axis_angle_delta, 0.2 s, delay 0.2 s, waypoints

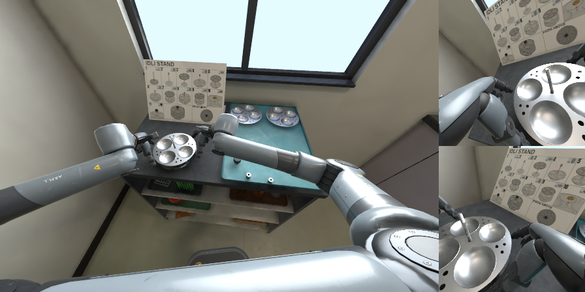R 561 55 43, -14 45 -88, 98 16 -8, 71, tips 17 -13 122, 29 105 124, 6 44 75, -13 40 67. L 514 237 70, 0 -12 -99, -94 -34 4, 71, tips 17 13 122, 29 -106 124, 6 -43 75, -13 -40 67. Base. Head -5 50. Camera 127 -7 546, 64 -6 -77, -9 -100 0

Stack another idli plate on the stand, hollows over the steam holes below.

right position: 0.2 0.0 1.0; rotation: -0.88 -0.48 0.00 6.6; gripper: 7.1; thumb: 0.0 0.0 0.0; index: 0.0 0.0 0.0; middle: 0.0 0.0 0.0; ring: 0.0 0.0 0.0
left position: 0.3 0.1 -0.8; rotation: -0.88 -0.48 0.00 6.9; gripper: 7.2; thumb: -0.1 0.1 0.0; index: 0.0 0.0 0.0; middle: 0.0 0.0 -0.1; ring: 0.0 0.0 -0.1
base: 0.0 0.0 0.0
